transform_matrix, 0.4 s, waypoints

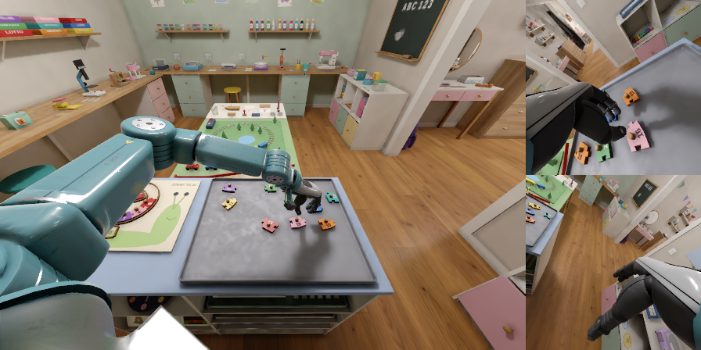R 311 -480 352, 0 0 -100, 100 0 0, 96, tips 15 -12 123, 21 106 124, 4 106 125. L 556 100 69, -1 -1 -100, -77 63 0, 23, tips 15 -28 124, 24 -66 125, 6 -66 126. Base. Head 29 41. Camera 176 42 530, 66 37 -65, 49 -87 0
right matrix: -0.001 1.000 0.000 0.311 1.000 0.001 0.000 -0.480 0.000 0.000 -1.000 0.352; gripper: 0.096; thumb: 0.015 -0.012 0.123; index: 0.021 0.106 0.124; middle: 0.004 0.106 0.125
left matrix: -0.635 -0.773 -0.008 0.556 -0.773 0.635 -0.006 0.100 0.010 0.003 -1.000 0.069; gripper: 0.023; thumb: 0.015 -0.028 0.124; index: 0.024 -0.066 0.125; middle: 0.006 -0.066 0.126
base: 0.000 0.000 0.000
head: 0.514 0.710

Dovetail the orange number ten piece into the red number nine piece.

right matrix: -0.001 1.000 0.001 0.311 1.000 0.001 0.001 -0.481 0.001 0.001 -1.000 0.352
left matrix: -0.643 -0.766 0.000 0.584 -0.766 0.643 -0.001 0.032 0.000 -0.001 -1.000 0.063
